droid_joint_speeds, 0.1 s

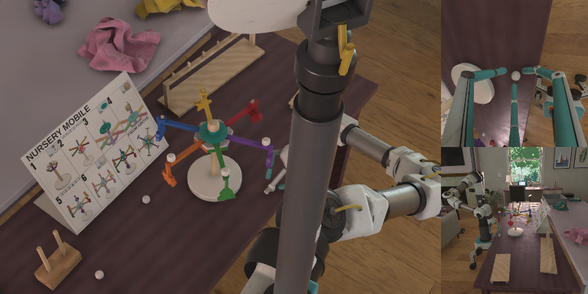R joints 125 132 -137 97 -101 59 6, 265 -571 19, 33 11 -94, -79 57 -21, 41, tips 0 -27 199, 23 13 199, -24 13 200. Torso joints 397. Base. Camera -153 409 1574, 32 -52 -79, -86 -51 -1

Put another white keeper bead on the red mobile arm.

[0.00, 0.00, 0.00, 0.00, 0.00, 0.00, 0.00, 0.77, 0.000, 0.021, -0.002, -0.011, -0.004, 0.001, 0.017, -0.005, 0.000, 0.000, 0.000, 0.000, 0.00]
